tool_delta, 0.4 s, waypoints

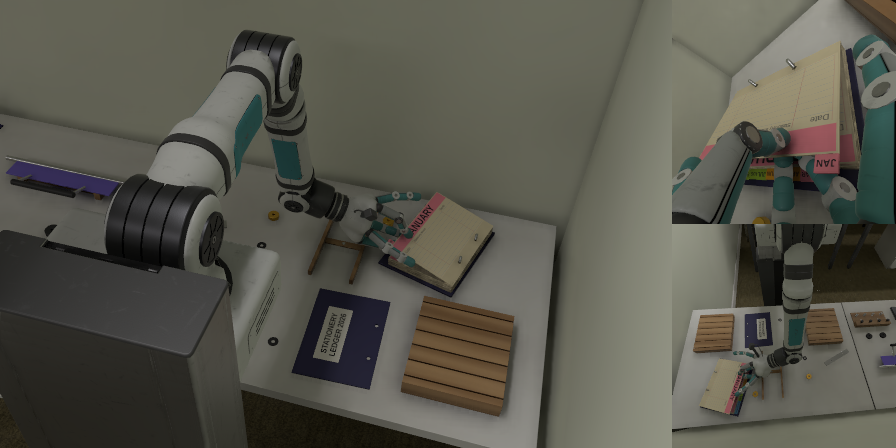R 173 1075 1087, 91 40 -8, -39 91 15, 0, tips 0 -4 144, 89 -29 145, 5 7 148, -6 7 147, -90 -29 145. Base. Camera 1135, 2 69 72, 100 -2 0

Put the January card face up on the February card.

R500501499500500499501t500499500i500500500m500501500r500501500l500500500 B500500500
